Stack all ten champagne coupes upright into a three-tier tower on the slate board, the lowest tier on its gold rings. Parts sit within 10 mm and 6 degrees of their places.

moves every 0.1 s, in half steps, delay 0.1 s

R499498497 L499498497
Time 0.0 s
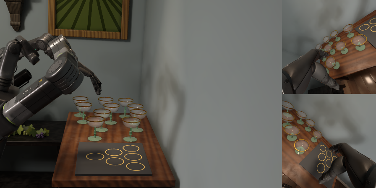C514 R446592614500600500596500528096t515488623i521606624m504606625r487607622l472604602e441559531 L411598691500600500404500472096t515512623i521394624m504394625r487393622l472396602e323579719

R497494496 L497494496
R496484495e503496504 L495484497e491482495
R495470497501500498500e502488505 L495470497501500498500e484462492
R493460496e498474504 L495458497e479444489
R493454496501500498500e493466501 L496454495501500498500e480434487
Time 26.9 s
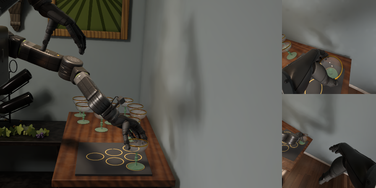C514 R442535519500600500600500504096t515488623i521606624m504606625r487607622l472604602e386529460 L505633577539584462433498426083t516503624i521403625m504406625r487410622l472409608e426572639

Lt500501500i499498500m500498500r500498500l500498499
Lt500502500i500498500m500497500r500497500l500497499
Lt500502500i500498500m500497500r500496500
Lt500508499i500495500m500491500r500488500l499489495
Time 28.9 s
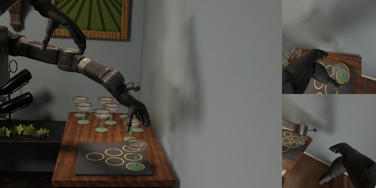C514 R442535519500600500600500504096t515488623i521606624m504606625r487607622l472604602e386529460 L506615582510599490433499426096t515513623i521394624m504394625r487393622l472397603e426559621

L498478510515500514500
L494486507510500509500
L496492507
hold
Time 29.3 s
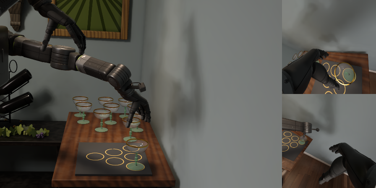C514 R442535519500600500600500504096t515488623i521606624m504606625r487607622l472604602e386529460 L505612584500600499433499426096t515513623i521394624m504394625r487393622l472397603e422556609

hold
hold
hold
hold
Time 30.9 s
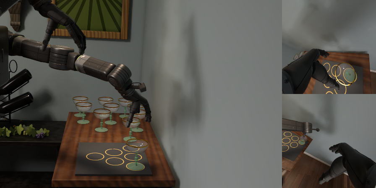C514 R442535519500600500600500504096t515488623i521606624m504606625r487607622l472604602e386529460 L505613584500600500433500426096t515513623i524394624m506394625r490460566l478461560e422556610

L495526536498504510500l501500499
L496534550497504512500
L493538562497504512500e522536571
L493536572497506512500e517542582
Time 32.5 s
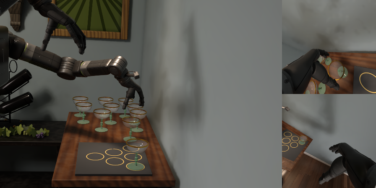C514 R442535519500600500600500504096t515488623i521606624m504606625r487607622l472604602e386529460 L499614656499600499432499427096t515513623i524394624m506394625r490460566l479461559e415580679

L495494513
hold
hold
hold
hold
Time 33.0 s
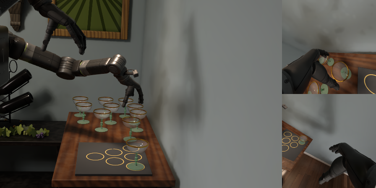C514 R442535519500600500600500504096t515488623i521606624m504606625r487607622l472604602e386529460 L498614658500600500432500426096t515513623i524394624m506394625r490460566l479461559e414580679

hold
L498510501
L498526501
L498544500
L498552500499502498500
L498546500
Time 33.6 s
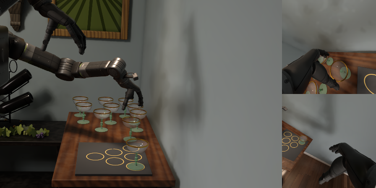C514 R442535519500600500600500504096t515488623i521606624m504606625r487607622l472604602e386529460 L498620657500600500432500426096t515513623i524394624m506394625r490460566l479461559e413583679

L498532501
L498516501
hold
hold
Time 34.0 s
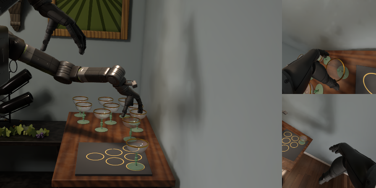C514 R442535519500600500600500504096t515488623i521606624m504606625r487607622l472604602e386529460 L498626657500600500432500427096t515513623i524394624m506394625r490460566l479461559e412585679

hold
L498520500500498500500
L498542500
L496550499
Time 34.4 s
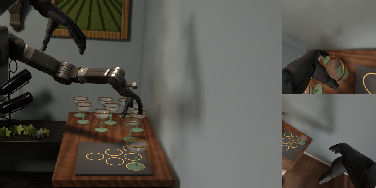C514 R442535519500600500600500504096t515488623i521606624m504606625r487607622l472604602e386529460 L498631657500600500433500426096t515513623i524394624m506394625r490460566l479461559e411587677

L498538501
L498520501500500500500
hold
hold
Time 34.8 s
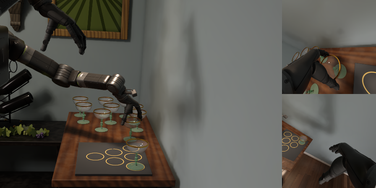C514 R442535519500600500600500504096t515488623i521606624m504606625r487607622l472604602e386529460 L498636657500600500433500426096t515513623i524394624m506394625r490460566l479461559e411589676

hold
Lt500497501i500507502m500503500
L500500502t500492502i500513502m500508500
Lt500488501i500514501m500512500
Lt500489501i500502500m500512500
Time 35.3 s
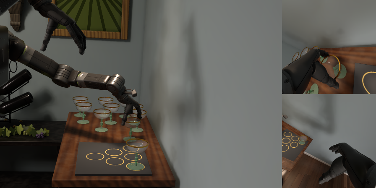C514 R442535519500600500600500504096t515488623i521606624m504606625r487607622l472604602e386529460 L498636657500600500433500426088t515506625i524405626m506401625r490460566l479461559e411589676

Lt500498501m500499500
Lt500495502i500502501m500498500r500499498l500500499
Lt500488502i500506501m500502500r500500497l500500497
L498498501t500486502r500500497l501500497
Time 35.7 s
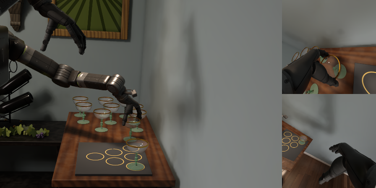C514 R442535519500600500600500504096t515488623i521606624m504606625r487607622l472604602e386529460 L498636657500600500433500426086t515503625i524403626m506403625r490460565l479461558e411589676

Lt500487501i499508501m500505500r500500497
L498496501i499510501m500506500r500500497l501499497
L498484500r500500497
L496466493t501488501r500500497l500500498
L493446471500504500500i499508501r500500497l500500498e512482503
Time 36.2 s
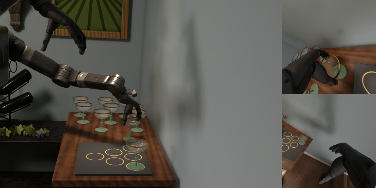C514 R442535519500600500600500504096t515488623i521606624m504606625r487607622l472604602e386529460 L498635657500600500433500426083t515502625i524404626m506404625r490460561l479460554e411588676

L486440447500508500500e516482494
L482446423500510500500e518488478
L476460406500510500500r500499498l500499498e518496461
L474474395500510500500e518502451
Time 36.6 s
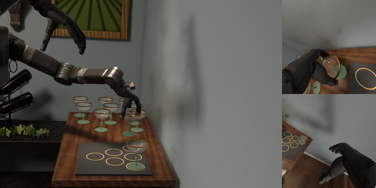C514 R442535519500600500600500504096t515488623i521606624m504606625r487607622l472604602e386529460 L496624645500600500429500430083t515502625i524404626m506404625r491460558l479460553e414586673

L475484393500510500500e517504447
L476492395500510500500r499498499l500499499e516504442
L474498397500510500500e513504439
L474500397500510500500e511504437
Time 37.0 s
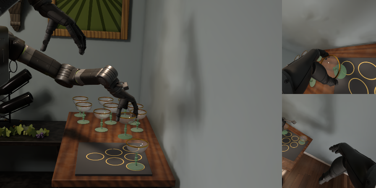C514 R442535519500600500600500504096t515488623i521606624m504606625r487607622l472604602e386529460 L491622623500600500424500435083t515502625i524404626m506404625r490458556l478459551e418587661

L474502397500510500500e510504433
L476502397500510500500e507502430
L476504397498510500500e503500427
L477508408498510500500e502500435
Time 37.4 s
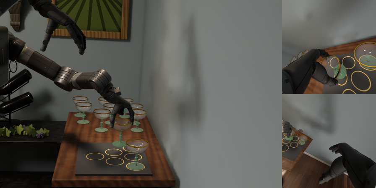C514 R442535519500600500600500504096t515488623i521606624m504606625r487607622l472604602e386529460 L487623601500600500420500440083t515502625i524404626m506404625r490458556l478458551e419587647

L480512423500510500500e499500446
L486512449500508500500e500498465
R497496503 L493510471500506500500e502494482
L496506491e501496494
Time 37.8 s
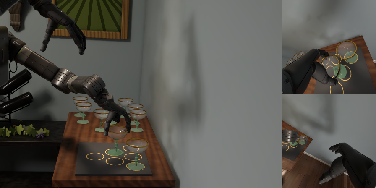C514 R442535519500600500600500504096t515488623i521606624m504606625r487607622l472604602e386529460 L484626587500600500416500445083t515502625i524404626m506404625r490458556l478458551e420587640

L497500497498502500500
L498496501
hold
hold
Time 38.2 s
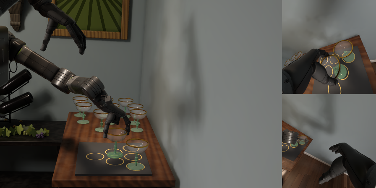C514 R442535519500600500600500504096t515488623i521606624m504606625r487607622l472604602e386529460 L484627586500600500415500447083t515502625i524404626m506404625r490458556l478458551e420587640

L500510502502500500500e502492499
L500524502502500499500e506488499
L498528501502500499500e504492499
L497528503e502498499
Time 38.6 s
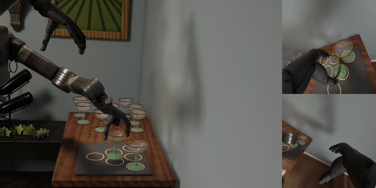C514 R442535519500600500600500504096t515488623i521606624m504606625r487607622l472604602e386529460 L484630586501600501415501447083t515502625i524404626m506404625r490458556l478458551e420586640

L498518501e502496499
L500510502e504494499
Le502494499
hold
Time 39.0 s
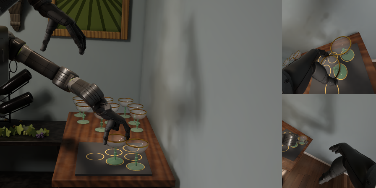C514 R442535519500600500600500504096t515488623i521606624m504606625r487607622l472604602e386529460 L484634586501600501415501447083t515502625i524404626m506404625r490458556l478458551e421585640

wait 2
L498498501
Lt501494501i499504501m500502500
Lt500501500i500501500m500501500
Li500499500m500499500
L498496501t500501500i500499500m500498500
Lt500501500i500498500m500497500
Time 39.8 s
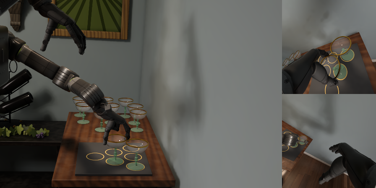C514 R442535519500600500600500504096t515488623i521606624m504606625r487607622l472604602e386529460 L484634586501600501415501447087t515504625i524402625m506402625r490458556l478458551e421585640

Lt500502500i500497500m500497500
L497490503t500507499i500493499m500492500r500500503l500501503
L497474503498500501500r500501504
L496460517t500505499r500503504l501502506
L490454541498504501500r500501505l500501503
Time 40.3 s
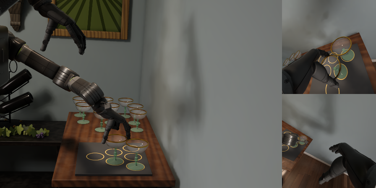C514 R442535519500600500600500504096t515488623i521606624m504606625r487607622l472604602e386529460 L484631586500600501415500447096t515510624i524395624m506395626r490459559l478459553e421584642

L482462572498506500500
L476472597500506500500r500500504l500500502e493498603
L473484613500508500500r500500502
L472492615500508502500r500500502
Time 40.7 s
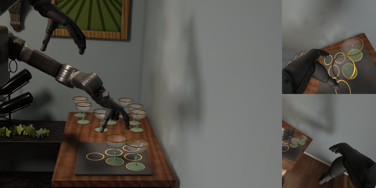C514 R442535519500600500600500504096t515488623i521606624m504606625r487607622l472604602e386529460 L480624601500600500413500450096t515512623i524395624m506394625r490460564l478460557e419584662

L472496617500508502500l501500502
L472498615500508502500r500500501e457494609
L472498615500508500500r500500501e451486608
L473498613500508500500e445482600
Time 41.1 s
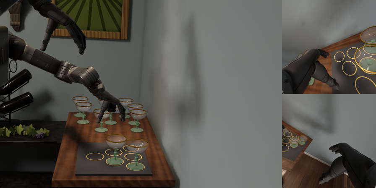C514 R442535519500600500600500504096t515488623i521606624m504606625r487607622l472604602e386530460 L474623625500600500411500455096t515512623i524395624m506394625r490460566l479460559e410583684

L472496615500508500500
L472498615500508500500
L472500617500508500500
L472500615500508502500
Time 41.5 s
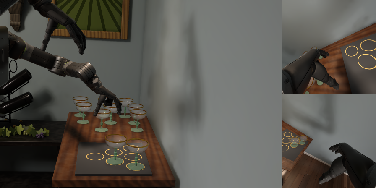C514 R442535519500600500600500504096t515488623i521606624m504606625r487607622l472604602e386529460 L468623648500600500408500460096t515512623i524395624m506394625r490460566l479460559e395579704

L475500613500506500500e420458573
L474502615500506500500
L474504609500508500500
L476506599500508500500
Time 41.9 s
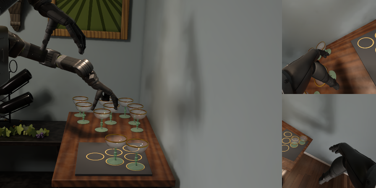C514 R442535519500600500600500504096t515488623i521606624m504606625r487607622l472604602e386529460 L462624671500600500406500465096t515512623i524395624m506394625r490460566l479460559e378570717

L482510576500506500500
L488512551500504500500
L494510525500504500500
hold
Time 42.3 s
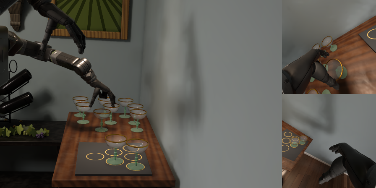C514 R442535519500600500600500504096t515488623i521606624m504606625r487607622l472604602e386529460 L459626685500600500405500469096t515512623i524395624m506394625r490460566l479460559e369566721

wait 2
L500498500
hold
L500500498
hold
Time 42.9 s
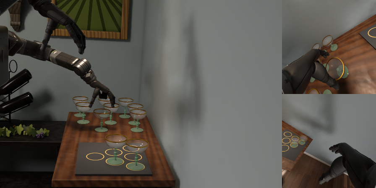C514 R442535519500600500600500504096t515488623i521606624m504606625r487607622l472604602e386529460 L459627685500600500405500470096t515512623i524395624m506394625r490460566l479460559e369566721

L500500498
hold
hold
L502520499
L504540499
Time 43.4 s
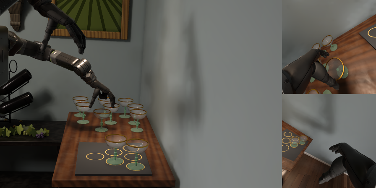C514 R442535519500600500600500504096t515488623i521606624m504606625r487607622l472604602e386529460 L459628685500600500405500470096t515512623i524395624m506394625r490460566l479460559e370567721

L502546499
L500536498
L500520500
hold
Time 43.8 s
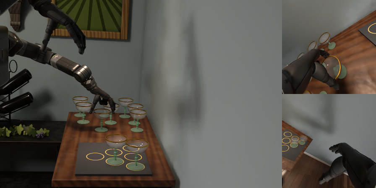C514 R442535519500600500600500504096t515488623i521606624m504606625r487607622l472604602e386529460 L459636685500600500405500470096t515512623i524395624m506394625r490460566l479460559e371570720

hold
hold
L500500500t500493501i500509501m500505500
Lt500487501i500514501m500511500
Lt500486501i500513501m500511500
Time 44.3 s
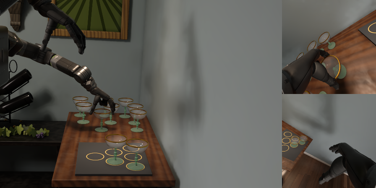C514 R442535519500600500600500504096t515488623i521606624m504606625r487607622l472604602e386529460 L459636685500600500405500470093t515508623i524402625m506399625r490460566l479460559e371570720

Lt500499501i499500500m500499500
L500500500t501493504i499502501m500498500r500500499
Lt501487505i499506501m500502500r500500497l500500497
Lt501486503i500509502m500506500
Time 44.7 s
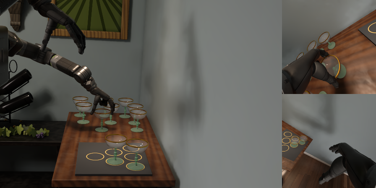C514 R442535519500600500600500504096t515488623i521606624m504606625r487607622l472604602e386529460 L459636685500600500405500470088t515504625i524402625m506401625r490460565l479460559e371570719

Li500510502r500500497
Lt500490501i499512501m500506500r500500497l501499498
L498498500i499512501l501499498
L498484500r500500497l501499498
